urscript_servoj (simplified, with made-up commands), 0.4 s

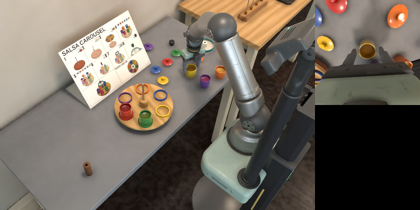R joints -6 30 -33 113 23 44 -20, 476 -171 56, 0 0 -100, -36 -93 0, 68. Torso joints 468. Base. Camera -180 816 1203, 42 -47 -78, -74 -67 0
servoj([-0.0983, 0.5191, -0.5828, 1.9637, 0.3995, 0.7710, -0.3445])
rq_move(97)
set_torso([0.468])
set_base([0.000, 0.000, 0.0000])

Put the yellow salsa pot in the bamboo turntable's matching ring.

servoj([-0.1006, 0.5542, -0.5875, 1.9729, 0.4444, 0.7399, -0.3818])
